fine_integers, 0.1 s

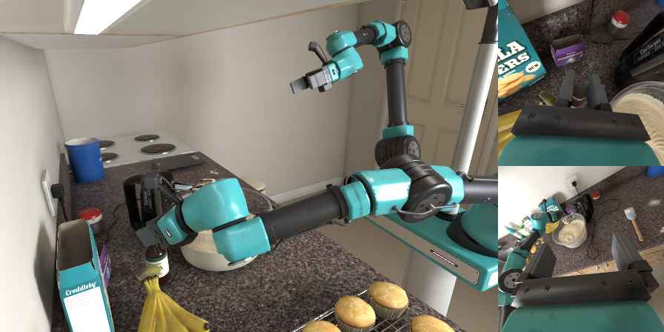R 449 -241 380, 95 7 -31, 0 -97 -22, 94. L 976 13 125, 68 -55 -48, -63 -78 0, 24. Camera 991 590 467, -36 -87 -35, -92 39 -2
44871,-24053,37958,-23925,1958,-17300,9400,97615,1344,12503,23032,-8147,13606,2364

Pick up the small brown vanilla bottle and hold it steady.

44875,-24056,37959,-23925,1960,-17300,9400,97503,1350,14394,23090,-7768,13949,45
